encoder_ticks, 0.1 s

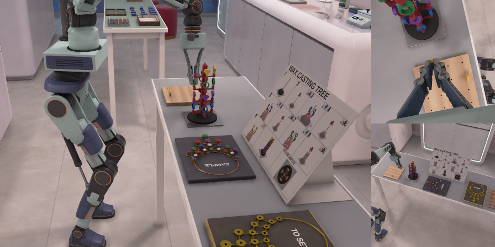R joints 62 54 68 102 -73 70 111, 519 -216 112, 6 -28 -96, -98 -19 0, 6. Torso joints 387. Base. Camera 516 -1766 658, -1 90 -43, 100 3 3
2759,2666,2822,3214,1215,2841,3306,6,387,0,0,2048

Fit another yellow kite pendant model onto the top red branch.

2811,2643,2853,3183,1249,2867,3227,4,388,0,0,2048
